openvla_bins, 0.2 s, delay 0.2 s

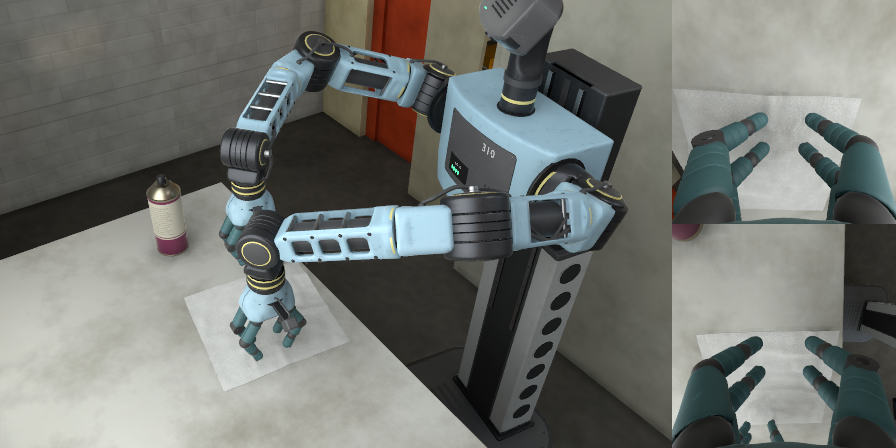R -156 46 1176, -2 78 63, 89 -27 36, 43, tips 19 -30 131, 19 30 131, -19 30 131, -19 -30 131. L -113 195 1047, -3 78 62, -86 30 -42, 38, tips 18 29 130, 19 -24 130, -19 -24 130, -19 24 130. Camera 847, 3 -78 -62

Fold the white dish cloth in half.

128 131 127 128 128 128 99 128 128 128 128 128 128 128 128 128 128 128 128 130 128 129 128 128 129 100 128 128 128 128 128 128 128 128 128 128 128 128
